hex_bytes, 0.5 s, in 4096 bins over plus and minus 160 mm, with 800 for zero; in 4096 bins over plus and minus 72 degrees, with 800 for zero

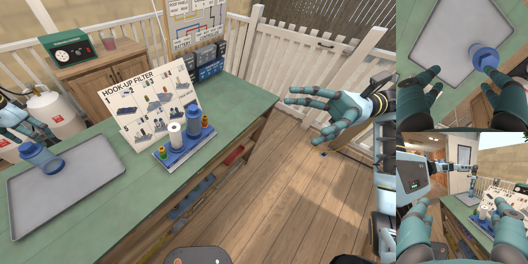R 252 250 268, -99 7 -12, -12 -6 99, 112, tips 19 -66 131, 19 66 131, -19 66 131, -19 -66 131. L -553 413 326, 1 100 0, -99 1 15, 75, tips 19 46 131, 19 -46 131, -19 -45 131, -19 45 131. Base. Camera 1486, 0 76 65, 100 0 0

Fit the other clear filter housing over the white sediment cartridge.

80180180480080080000080080080080080080080080080080080080083B9F78867FD7F86F9540800800800800800800800800800800800800800800800
